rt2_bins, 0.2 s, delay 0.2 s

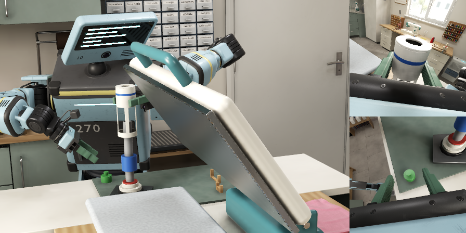R 472 33 100, -13 76 -64, 98 17 0, 63. L 609 159 305, 77 -64 -7, -64 -77 1, 57. Camera 2248 371 622, -98 -4 -22, -3 100 -3

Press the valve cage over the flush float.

0 128 128 128 128 128 128 110 128 128 116 128 128 128 147
